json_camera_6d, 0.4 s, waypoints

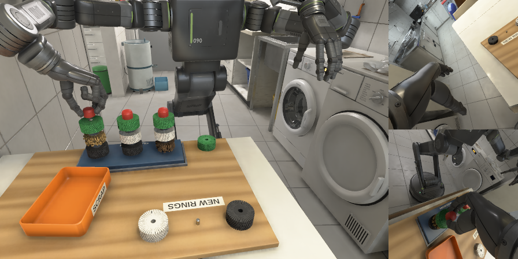R -273 -50 577, 0 87 49, 74 -33 59, 21, tips 15 29 124, 24 64 125, 6 65 126, -10 43 56, -22 42 51. L 314 -164 621, -1 87 50, -20 -49 85, 96, tips 15 12 123, 21 -106 124, 4 -106 125, -13 -107 122, -28 -104 102. Base. Camera 421, 1 -87 -49
{"right": {"position": [-0.273, -0.050, 0.577], "rotation": [-0.673, -0.368, 0.642, 0.739, -0.331, 0.586], "gripper": 0.021, "thumb": [0.015, 0.029, 0.124], "index": [0.024, 0.064, 0.125], "middle": [0.006, 0.065, 0.126], "ring": [-0.010, 0.043, 0.056], "little": [-0.022, 0.042, 0.051]}, "left": {"position": [0.314, -0.164, 0.621], "rotation": [-0.979, 0.095, -0.180, -0.204, -0.487, 0.849], "gripper": 0.096, "thumb": [0.015, 0.012, 0.123], "index": [0.021, -0.106, 0.124], "middle": [0.004, -0.106, 0.125], "ring": [-0.013, -0.107, 0.122], "little": [-0.028, -0.104, 0.102]}, "base": [0.000, 0.000, 0.000]}

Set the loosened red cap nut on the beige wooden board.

{"right": {"position": [-0.277, -0.063, 0.569], "rotation": [-0.664, -0.372, 0.649, 0.748, -0.326, 0.578], "gripper": 0.006, "thumb": [0.016, 0.039, 0.121], "index": [0.024, 0.060, 0.124], "middle": [0.006, 0.059, 0.123], "ring": [-0.010, 0.043, 0.056], "little": [-0.022, 0.042, 0.051]}, "left": {"position": [0.314, -0.164, 0.621], "rotation": [-0.979, 0.095, -0.180, -0.204, -0.487, 0.850], "gripper": 0.096, "thumb": [0.015, 0.012, 0.123], "index": [0.021, -0.106, 0.124], "middle": [0.004, -0.106, 0.125], "ring": [-0.013, -0.107, 0.122], "little": [-0.028, -0.104, 0.102]}, "base": [0.000, 0.000, 0.000]}
